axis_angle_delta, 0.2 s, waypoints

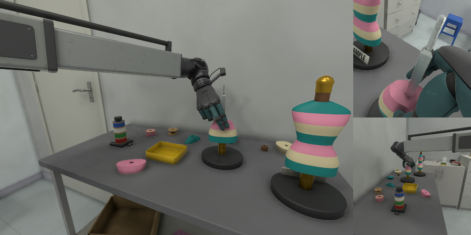R 668 -477 937, 11 -40 -91, -97 -26 0, 54, tips 15 11 122, 24 79 123, 7 80 123, -8 29 70, -18 31 61. Base. Camera 141 -566 1094, 87 43 -25, 43 -90 -4

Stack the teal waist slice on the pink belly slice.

position: 0.0 0.2 0.2; gripper: 5.1; thumb: -0.1 0.3 0.0; index: 0.0 0.1 0.0; middle: 0.0 0.1 0.0; ring: 0.0 0.0 0.3; little: 0.0 -0.1 0.7
base: 0.0 0.0 0.0
